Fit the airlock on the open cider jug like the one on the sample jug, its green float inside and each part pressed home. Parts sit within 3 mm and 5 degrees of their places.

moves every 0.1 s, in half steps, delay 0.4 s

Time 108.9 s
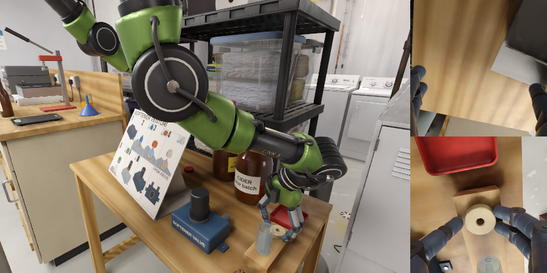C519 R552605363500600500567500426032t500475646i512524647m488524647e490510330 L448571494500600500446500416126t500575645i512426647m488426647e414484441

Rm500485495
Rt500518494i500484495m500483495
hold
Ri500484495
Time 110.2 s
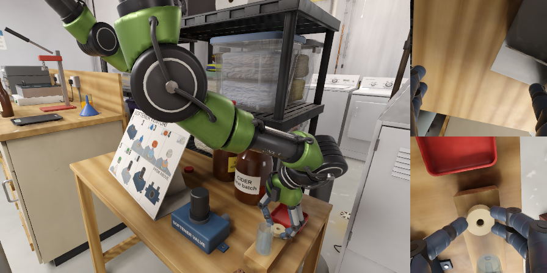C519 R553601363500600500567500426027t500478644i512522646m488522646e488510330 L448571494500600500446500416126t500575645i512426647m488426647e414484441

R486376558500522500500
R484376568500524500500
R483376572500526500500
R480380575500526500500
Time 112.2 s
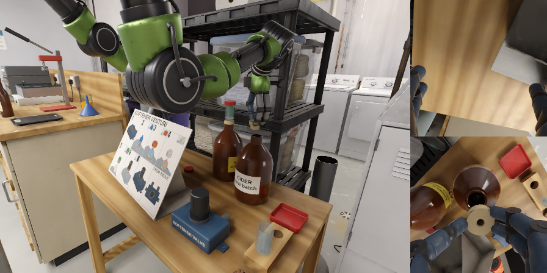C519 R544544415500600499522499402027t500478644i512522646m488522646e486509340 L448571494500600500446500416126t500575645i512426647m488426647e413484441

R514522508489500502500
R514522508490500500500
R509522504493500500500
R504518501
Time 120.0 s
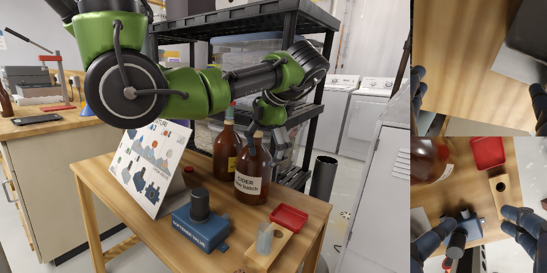C519 R542564370499600499555500417056t500463645i512536646m488536647e471512325 L448571494500600500446500416126t500575645i512426647m488426647e413484441

R490550430498508499500
R494532455
hold
hold
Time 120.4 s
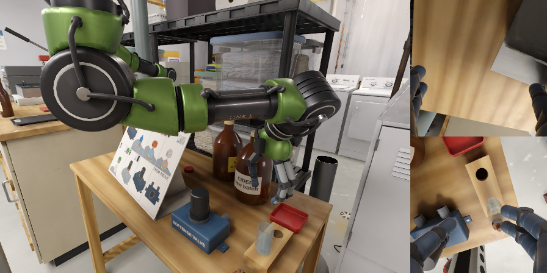C519 R540576355500600500549500413056t500463645i512536646m488536647e464511324 L448571494500600500446500416126t500575645i512426647m488426647e414484441

hold
hold
R497518500500502500500
R496536502
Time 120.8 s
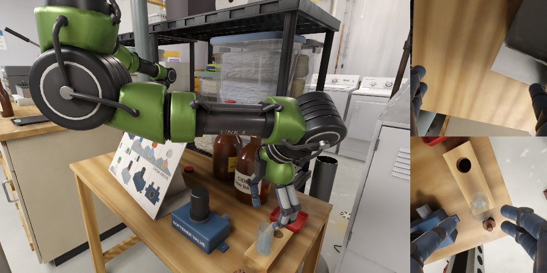C519 R539581348500600500547500412056t500463645i512536646m488536647e463511325 L448571494500600500446500416126t500575645i512426647m488426647e414484441

R496558502
R497568500
R497568500
R498558499
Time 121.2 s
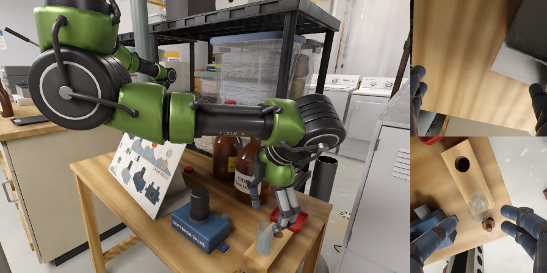C519 R539584348500600500547500411056t500463645i512536646m488536647e463511325 L448571494500600500446500416126t500575645i512426647m488426647e414484441

R498544499
R498532499
R498520499
hold
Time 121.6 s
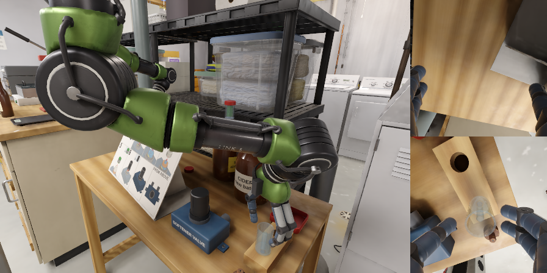C519 R539594348500600500546500411056t500463645i512536646m488536647e465511325 L448571494500600500446500416126t500575645i512426647m488426647e414484441

hold
R498500499t500504501i500496501m500496500
Rt500512501i500488501m500488500
Rt500512500i500488500m500488500
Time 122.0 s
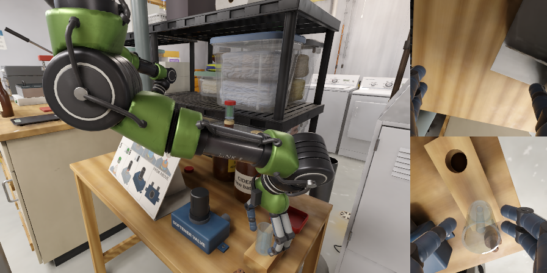C519 R539598348500600500546500411056t500463645i512536646m488536647e466512325 L448571494500600500446500416126t500575645i512426647m488426647e414484441

Rt500513500i500487500m500487500
Rt500504499i500497499m500497499
Rt500510497i500492498m500492498
Rt500519492i500486495m500486495
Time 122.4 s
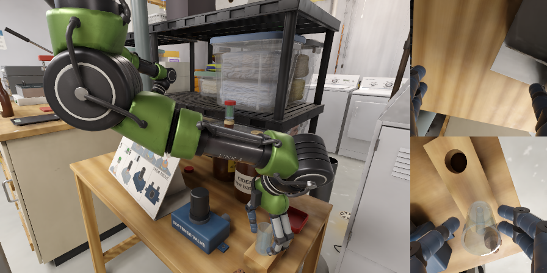C519 R539598348500600500546500411035t500473646i512526647m488526647e467512325 L448571494500600500446500416126t500575645i512426647m488426647e414484441

Rt500523490i500482494m500482494
Rm500482494
Rt500521492i500481494m500481494
Ri500480493
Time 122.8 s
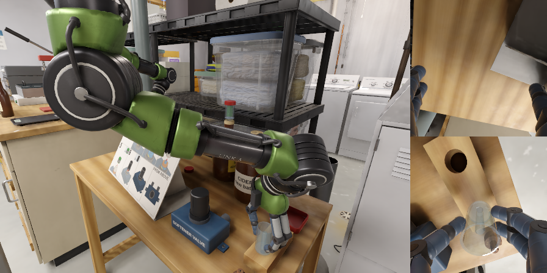C519 R539598348500600500546500411029t500477644i512524647m488524646e466512325 L448571494500600500446500416126t500575645i512426647m488426647e414484441

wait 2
R498484499
R498468499
R498450499
R497436500
R499418512
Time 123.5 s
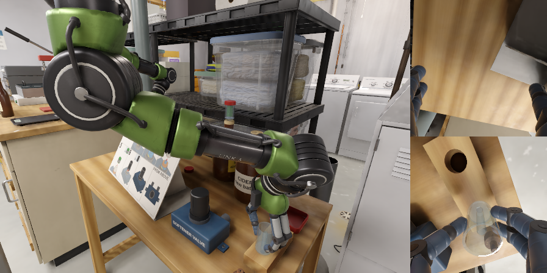C519 R539598348500600500546499411028t500478644i512524647m488524646e466512325 L448571494500600500446500416126t500575645i512426647m488426647e414484441

R501400526
R504388548
R504382564
R505382579500498503500
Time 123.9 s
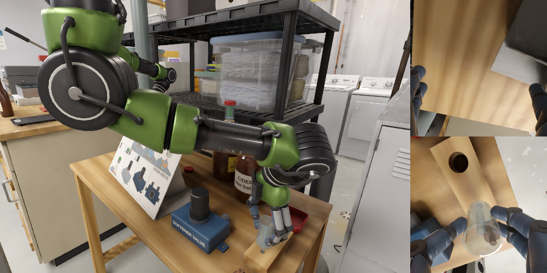C519 R539589349500600500546500411028t500478644i512524647m488524646e464511325 L448571494500600500446500416126t500575645i512426647m488426647e414484441

R506384588
R506388595
R506390598
R505392599500500500500
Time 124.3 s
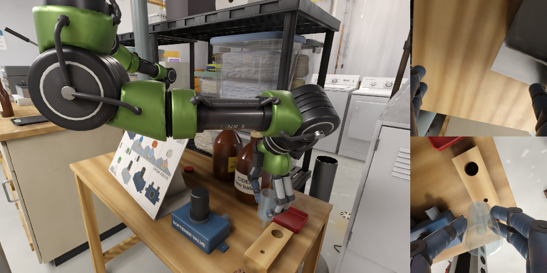C519 R540574356501600499546499411028t500478644i512524647m488524646e463511324 L448571494500600500446500416126t500575645i512426647m488426647e414484441

R505392602
R505396606
R506402610
R507412616
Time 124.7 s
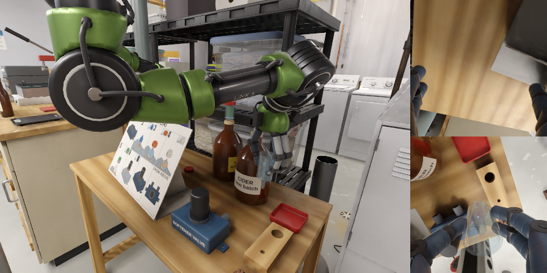C519 R541554372500600499547499412028t500478644i512524647m488524646e470512325 L448571494500600500446500416126t500575645i512426647m488426647e414484441

R508424622
R510446623
R509466617503502500500
R507486600
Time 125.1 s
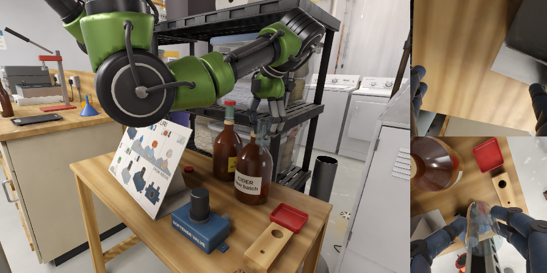C519 R543539390500600498547499412028t500478644i512524647m488524646e481511332 L448571494500600500446500416126t500575645i512426647m488426647e414484441

R507496580t500520493m500480493
R504500551503500500500
R501500526
hold
